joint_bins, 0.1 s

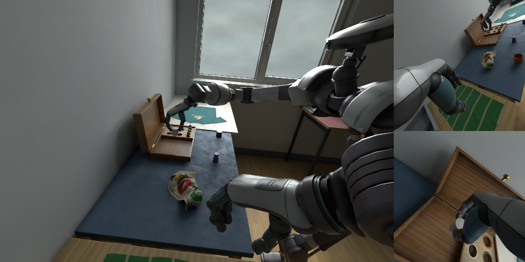R joints 86 53 -59 104 48 -71 44, 804 -265 914, 0 1 -100, 100 4 1, 32, tips 21 31 153, 31 81 155, 6 84 155. L joints 72 108 -46 120 119 -45 -27, 535 490 1081, 7 -5 -100, -82 57 -8, 50, tips 21 -23 153, 30 -93 154, 6 -93 154. Torso joints 428. Base. Camera 626 728 1401, 4 -90 -44, -99 -8 7

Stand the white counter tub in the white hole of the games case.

126 134 131 127 129 129 127 37 128 128 128 128 128 128 128 128 128 128 128 128 128 128 128 128 106 128 128 128 128 128 128 128 128 128 128 128 128 128
